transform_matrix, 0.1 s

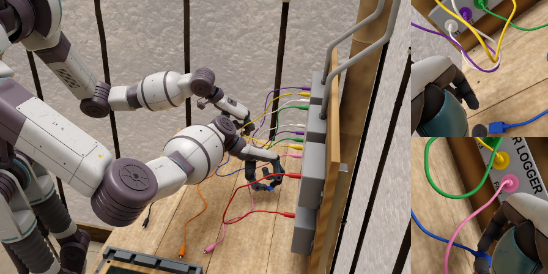R 763 -4 45, 28 -42 -86, 94 29 16, 3, tips 23 40 133, 27 72 136, 9 56 78. L 671 322 45, 8 9 -99, -99 10 -7, 14, tips 24 -34 133, 26 -83 135, 9 -54 93. Base. Camera 571 -1039 872, -1 85 -52, 100 2 0
right matrix: -0.182 0.943 0.278 0.763 0.859 0.290 -0.422 -0.004 -0.478 0.162 -0.863 0.045; gripper: 0.003; thumb: 0.023 0.040 0.133; index: 0.027 0.072 0.136; middle: 0.009 0.056 0.078
left matrix: -0.092 -0.993 0.075 0.671 -0.991 0.099 0.086 0.322 -0.093 -0.066 -0.993 0.045; gripper: 0.014; thumb: 0.024 -0.034 0.133; index: 0.026 -0.083 0.135; middle: 0.009 -0.054 0.093
base: 0.000 0.000 0.000

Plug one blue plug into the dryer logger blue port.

right matrix: -0.181 0.944 0.277 0.762 0.859 0.289 -0.423 -0.005 -0.479 0.162 -0.863 0.045; gripper: 0.000; thumb: 0.026 0.057 0.124; index: 0.031 0.055 0.126
left matrix: -0.092 -0.993 0.075 0.671 -0.991 0.099 0.087 0.321 -0.094 -0.066 -0.993 0.046; index: 0.026 -0.083 0.136; middle: 0.009 -0.055 0.092
